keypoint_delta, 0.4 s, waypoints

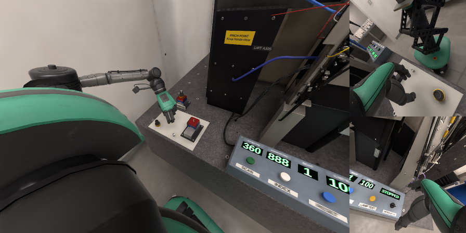R 527 265 -63, 0 100 0, 70 0 71, 96, tips 15 -12 123, 21 106 124, 4 106 125, -13 107 122, -28 104 102. L -94 461 421, -1 100 2, -50 -2 87, 43, tips 15 -18 125, 23 -76 125, 6 -76 125, -10 -40 66, -21 -39 60. Base. Head 45 41. Camera 1257, -9 73 67, 99 12 0

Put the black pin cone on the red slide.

R500500500 L444511515481499475517499522t500500499i500500500m500501501r500500500l501499499 B500500500
